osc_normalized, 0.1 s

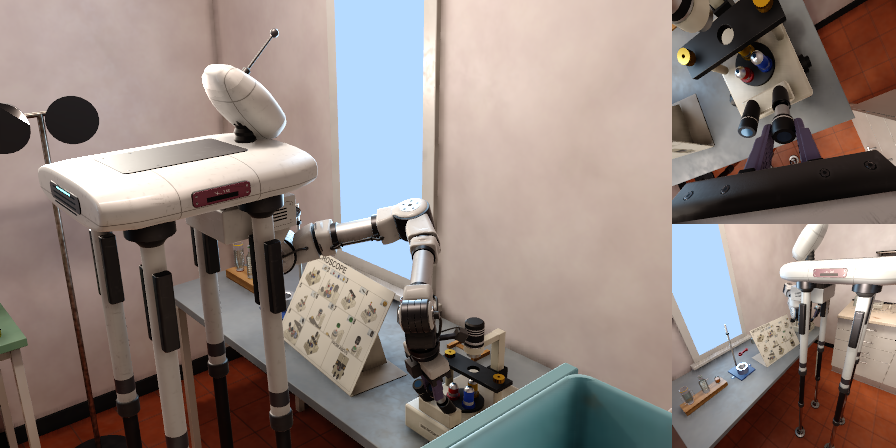R 316 -485 183, 32 8 -95, -21 -97 -15, 29. Base. Camera -629 -1374 1026, 58 75 -33, 78 -62 -3

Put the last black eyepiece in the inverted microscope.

[0.013, 0.002, -0.027, 0.000, 0.000, 0.000, 0.58, 0.000, 0.000, 0.000]
